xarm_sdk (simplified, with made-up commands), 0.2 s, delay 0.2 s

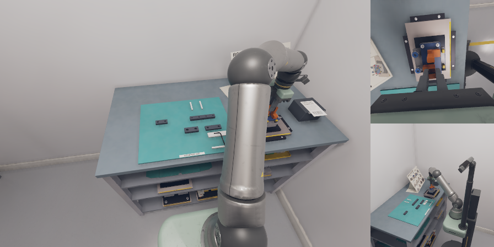R 495 -347 148, -2 0 -100, -100 1 2, 16. Base. Head -9 49. Camera 10 138 660, 65 -10 -75, -15 -99 0
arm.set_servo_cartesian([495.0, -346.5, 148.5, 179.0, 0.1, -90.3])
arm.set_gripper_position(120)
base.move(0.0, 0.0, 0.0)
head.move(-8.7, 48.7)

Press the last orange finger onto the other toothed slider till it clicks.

arm.set_servo_cartesian([495.1, -346.0, 143.8, 179.0, 0.1, -90.3])
arm.set_gripper_position(0)
base.move(0.0, 0.1, 0.0)
head.move(-8.8, 48.7)
